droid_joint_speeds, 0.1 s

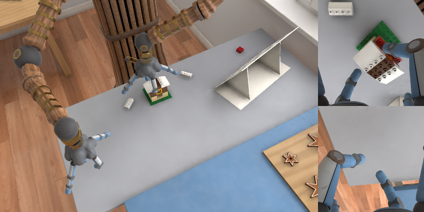R joints 62 61 -83 77 60 -90 -24, 718 -508 123, 0 0 -100, 79 61 0, 41, tips 0 -31 179, 144 0 159, 0 30 178, -146 0 158. L joints 7 88 -122 114 73 -61 109, 436 -97 114, 0 -2 -100, -100 4 0, 76, tips 0 47 178, 144 0 159, 0 -48 179, -144 0 159. Torso joints 424. Base. Camera 1342 -357 1197, -56 18 -81, 42 90 -9

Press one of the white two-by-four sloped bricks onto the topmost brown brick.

[0.00, 0.00, 0.00, 0.00, 0.00, 0.00, 0.00, 0.79, 0.000, 0.000, 0.000, 0.000, 0.000, 0.000, 0.000, 0.000, 0.000, 0.000, 0.000, 0.000, 0.00, 0.01, 0.01, 0.01, 0.01, -0.01, 0.00, 0.61, 0.000, 0.000, 0.000, 0.000, 0.000, 0.000, 0.000, 0.000, 0.000, 0.000, 0.000, 0.000, 0.000, 0.000, 0.000, 0.00]
